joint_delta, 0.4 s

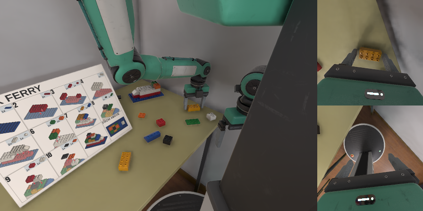R joints -37 16 -40 126 -12 -88 41, 124 -103 108, 0 0 -100, 0 -100 0, 110. L joints 29 0 -70 66 27 -78 64, 456 -77 20, 0 1 -100, 5 -100 -1, 79. Torso joints 857. Base. Camera -204 190 491, 82 -11 -56, -12 -99 1

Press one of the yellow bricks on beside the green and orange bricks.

L500500500500500499500468 B500500500
